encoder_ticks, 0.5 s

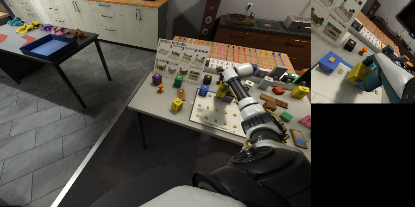R joints 19 52 64 32 -59 30, 441 -691 116, -1 1 -100, 70 -72 -2, 45, tips 15 17 124, 23 77 125, 6 77 125, -10 43 56, -22 42 51. Torso joints 443. Base. Head -24 50. Camera 60 -37 695, 58 -26 -77, -41 -91 0
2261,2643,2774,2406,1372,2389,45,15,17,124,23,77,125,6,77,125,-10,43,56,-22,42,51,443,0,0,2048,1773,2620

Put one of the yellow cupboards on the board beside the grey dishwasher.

2281,2598,2698,2374,1432,2361,31,18,50,115,22,60,122,6,61,121,-10,44,55,-21,42,52,443,0,0,2048,1773,2620
